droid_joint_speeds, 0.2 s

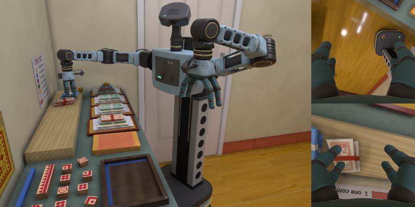R joints 88 63 -80 80 88 -98 -60, 518 -400 78, 0 1 -100, 21 98 1, 78, tips 19 -47 131, 19 47 131, -19 47 131, -19 -47 131. L joints 11 112 9 103 -63 104 -75, 367 435 235, 0 0 -100, 0 -100 0, 112, tips 19 66 131, 19 -66 131, -19 -66 131, -19 66 131. Torso joints 621. Base. Camera 933 881 472, -60 -72 -34, -77 64 1

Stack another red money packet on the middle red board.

[-0.06, -0.14, 0.02, -0.79, -0.12, 0.09, -0.72, 0.29, 0.000, 0.000, 0.000, 0.000, 0.000, 0.000, 0.000, 0.000, 0.000, 0.000, 0.000, 0.000, 0.01, 0.00, 0.00, 0.00, 0.00, 0.00, 0.00, 0.00, 0.000, 0.000, 0.000, 0.000, 0.000, 0.000, 0.000, 0.000, 0.000, 0.000, 0.000, 0.000, 0.000, 0.000, 0.000, 0.00]
